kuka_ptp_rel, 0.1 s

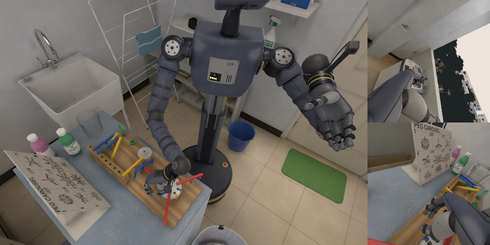R joints 34 13 -43 82 -6 -112 128, 567 -202 126, 26 0 -97, -8 -100 -2, 18, tips 14 30 125, 24 63 126, 6 63 126, -10 41 63, -22 40 56. L joints 57 41 -12 139 28 -103 145, 515 246 657, 85 -52 4, -50 -80 33, 96, tips 15 12 123, 21 -106 124, 4 -106 125, -13 -107 122, -28 -104 102. Torso joints 918. Base. Camera 876 -25 1003, -64 -12 -76, -21 98 2

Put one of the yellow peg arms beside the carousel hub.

R: PTP_REL {A1 -2.82, A2 2.58, A3 1.86, A4 3.93, A5 -0.32, A6 -0.12, A7 1.50}
R: GRIP(17.4)
R: SET_ring({ring_x 0.0, ring_y 0.3, ring_z 0.9})
L: PTP_REL {A1 0.12, A2 -0.07, A3 -0.14, A4 0.03, A5 -0.07, A6 -0.11, A7 0.04}
